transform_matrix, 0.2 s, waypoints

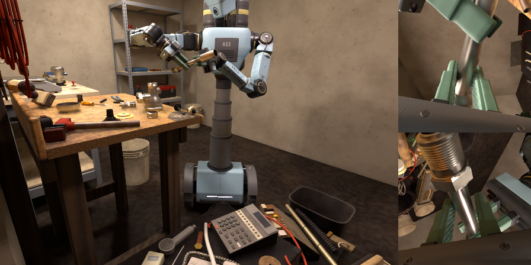R 438 -203 1114, -2 75 -66, -86 33 39, 28. L 472 -156 1138, 86 -50 0, 17 29 -94, 20. Camera 1536 -90 1154, -95 -4 -32, -5 100 1
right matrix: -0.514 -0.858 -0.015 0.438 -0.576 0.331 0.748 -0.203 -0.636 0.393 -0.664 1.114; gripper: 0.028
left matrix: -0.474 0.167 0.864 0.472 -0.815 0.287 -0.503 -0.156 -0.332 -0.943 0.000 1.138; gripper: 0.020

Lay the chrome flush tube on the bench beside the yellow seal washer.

right matrix: -0.514 -0.858 -0.015 0.438 -0.576 0.332 0.747 -0.204 -0.636 0.393 -0.664 1.115
left matrix: -0.474 0.167 0.864 0.472 -0.816 0.284 -0.503 -0.156 -0.330 -0.944 0.001 1.138; gripper: 0.000
